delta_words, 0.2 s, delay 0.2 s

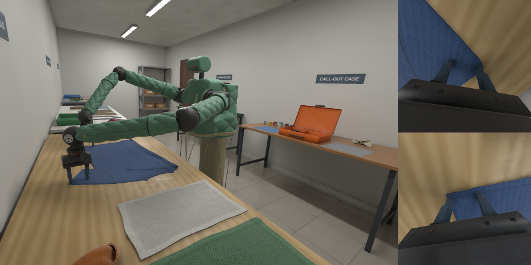R -770 449 1264, 0 100 0, 75 0 66, 55. L -540 449 797, 0 100 0, -75 0 -66, 55. Base. Camera 1264, 1 24 97, 100 -6 0

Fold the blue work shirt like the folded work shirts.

R right 3 down 3 away 3 tipaway 0 close 11 L right 4 down 5 away 4 tipaway 0 close 10
